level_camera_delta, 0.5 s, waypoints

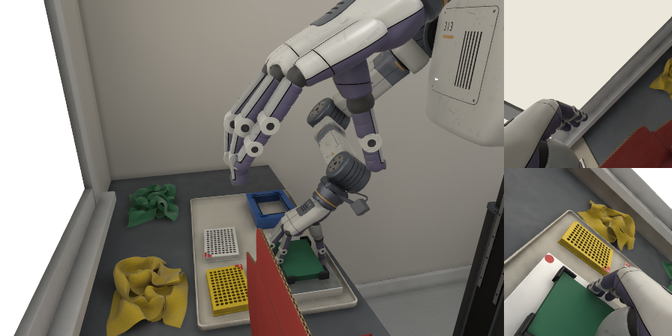R 99 496 659, -1 100 1, -98 -1 -19, 95, tips 15 -8 124, 21 100 126, 4 103 125, -13 104 121, -28 103 103. L 48 114 288, 0 100 0, 100 0 2, 96, tips 15 12 123, 21 -106 124, 4 -106 125, -12 -107 122, -28 -104 102. Base. Camera 535, -1 39 92, 100 1 0

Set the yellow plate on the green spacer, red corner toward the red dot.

R476468489500499500500t500501500i500503499m500499500r500498500l500497501 L500500500 B500500500
